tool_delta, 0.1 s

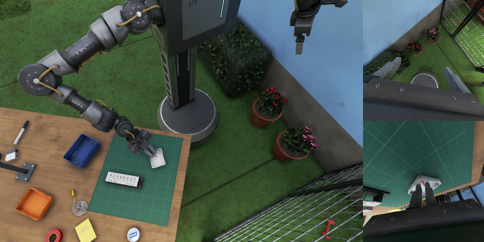R -162 857 264, 47 83 -31, 55 0 84, 10. L 449 499 602, 41 91 8, -37 24 -90, 110. Base. Camera 883, -2 89 45, 100 3 0

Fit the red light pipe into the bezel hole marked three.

R502501508500499500500 L500500500 B500500500
